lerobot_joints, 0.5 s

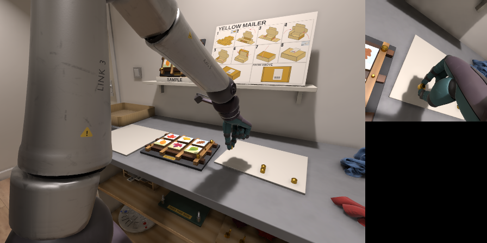R joints -5 14 -6 106 -4 23 7, 562 6 898, -1 0 -100, 100 -8 0, 3, tips 15 33 124, 16 58 126, 6 45 63, -10 41 57, -22 42 51. Torso joints 529. Base. Camera 46 -220 1153, 71 64 -30, 67 -75 -1
{"j1.pos": -5.2, "j2.pos": 14.2, "j3.pos": -6.0, "j4.pos": 106.3, "j5.pos": -3.5, "j6.pos": 23.0, "j7.pos": 7.2, "grip.pos": 3, "thumb_x.pos": 15.0, "thumb_y.pos": 33.4, "thumb_z.pos": 124.2, "index_x.pos": 16.2, "index_y.pos": 57.9, "index_z.pos": 125.9, "middle_x.pos": 6.5, "middle_y.pos": 44.9, "middle_z.pos": 63.0, "ring_x.pos": -10.0, "ring_y.pos": 41.4, "ring_z.pos": 56.7, "little_x.pos": -21.9, "little_y.pos": 41.8, "little_z.pos": 51.4, "t1.pos": 528.8, "forward.pos": 0.0, "left.pos": 0.0, "turn_left.pos": 0.0}

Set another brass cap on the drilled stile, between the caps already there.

{"j1.pos": -5.8, "j2.pos": 15.4, "j3.pos": 4.5, "j4.pos": 106.6, "j5.pos": 1.9, "j6.pos": 21.4, "j7.pos": -4.4, "grip.pos": 0, "thumb_x.pos": 15.8, "thumb_y.pos": 45.2, "thumb_z.pos": 121.0, "index_x.pos": 17.6, "index_y.pos": 46.4, "index_z.pos": 122.5, "middle_x.pos": 6.4, "middle_y.pos": 45.0, "middle_z.pos": 62.7, "ring_x.pos": -10.0, "ring_y.pos": 43.4, "ring_z.pos": 55.7, "little_x.pos": -21.2, "little_y.pos": 41.1, "little_z.pos": 51.4, "t1.pos": 528.7, "forward.pos": -0.1, "left.pos": 0.1, "turn_left.pos": 0.0}
